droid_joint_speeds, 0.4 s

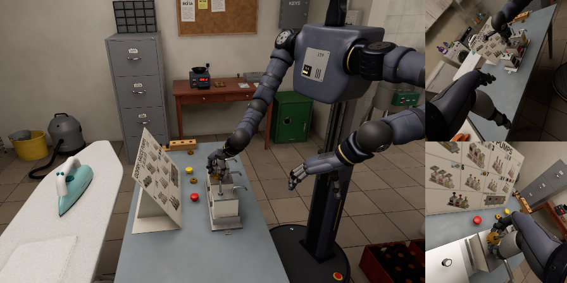R joints 33 -7 -49 66 -14 -107 108, 531 -34 153, 1 1 -100, 40 -92 0, 26, tips 15 26 124, 24 66 126, 7 67 125, -10 43 56, -22 42 51. L joints 74 91 -91 109 113 -46 -51, 420 381 327, 0 0 -100, -57 82 0, 96, tips 15 12 123, 21 -106 124, 4 -106 125, -13 -107 122, -28 -104 102. Torso joints 934. Base. Camera 934 839 807, -36 -81 -46, -91 41 -2

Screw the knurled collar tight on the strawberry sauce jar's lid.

[0.04, 0.00, -0.05, -0.05, 0.07, -0.02, 0.09, 0.89, 0.000, 0.000, 0.000, 0.000, 0.000, 0.000, 0.000, 0.000, 0.000, 0.000, 0.000, 0.000, 0.000, 0.000, 0.000, 0.00, 0.00, 0.00, -0.01, 0.00, 0.00, -0.01, 0.00, 0.000, 0.000, 0.000, 0.000, 0.000, 0.000, 0.000, 0.000, 0.000, 0.000, 0.000, 0.000, 0.000, 0.000, 0.000, 0.002, 0.000, 0.000, 0.000]
